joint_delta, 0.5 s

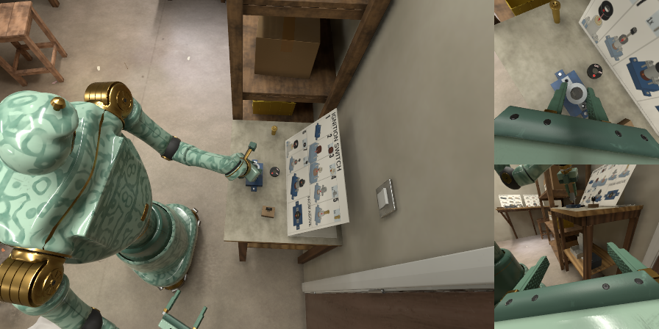R joints 4 20 6 49 146 -110 78, 336 -251 747, 32 94 -7, 94 -30 18, 110. L joints 21 5 -16 104 111 129 13, 490 268 886, 33 43 -84, 79 -61 0, 35. Torso joints 368. Base. Camera 520 -196 1939, -5 41 -91, 99 17 2

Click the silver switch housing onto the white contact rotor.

L492497502486517467526465 B500500500
